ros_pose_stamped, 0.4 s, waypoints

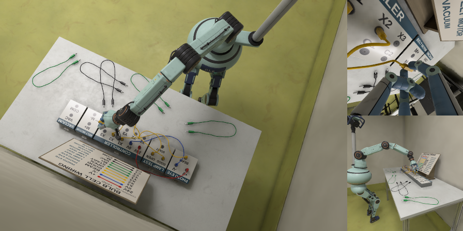R 489 -563 118, -6 -55 -83, -7 -83 55, 18, tips 0 28 100, 15 8 147, -6 0 143. Base. Camera 871 -331 1531, -31 8 -95, -9 99 11
pose: {position: {x: 0.4891, y: -0.5628, z: 0.1181}, orientation: {x: 0.956, y: -0.042, z: -0.020, w: 0.289}}
gripper: {position: 0.0178}
thumb: {thumb_x: 0.0000, thumb_y: 0.0275, thumb_z: 0.0997}
index: {index_x: 0.0150, index_y: 0.0079, index_z: 0.1473}
middle: {middle_x: -0.0063, middle_y: 0.0005, middle_z: 0.1431}
base: {forward: 0.0000, left: 0.0000, turn_left: 0.000}

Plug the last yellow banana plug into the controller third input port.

pose: {position: {x: 0.4891, y: -0.5629, z: 0.1180}, orientation: {x: 0.956, y: -0.042, z: -0.020, w: 0.289}}
gripper: {position: 0.0057}
thumb: {thumb_x: 0.0000, thumb_y: 0.0281, thumb_z: 0.1005}
index: {index_x: 0.0064, index_y: 0.0055, index_z: 0.1461}
middle: {middle_x: 0.0093, middle_y: 0.0060, middle_z: 0.1401}
base: {forward: 0.0000, left: -0.0001, turn_left: 0.000}
